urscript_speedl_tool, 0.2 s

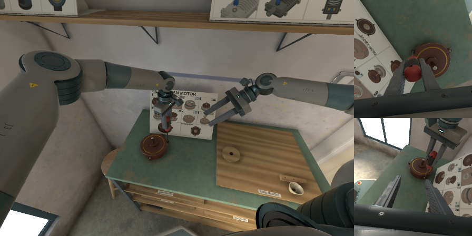R 147 438 441, -78 62 -10, -13 0 99, 60. L -56 541 497, -2 100 0, -52 -1 -85, 33. Base. Camera 1588, 0 70 71, 100 0 0

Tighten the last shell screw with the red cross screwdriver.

speedl(in_tool([0.000, 0.000, 0.000, 0.00, 0.00, 0.00]), a=5) # right
rq_move(135) # right
speedl(in_tool([-0.003, 0.004, 0.000, 0.01, 0.02, 2.03]), a=5) # left
rq_move(210) # left
set_base([0.000, 0.000, 0.00])
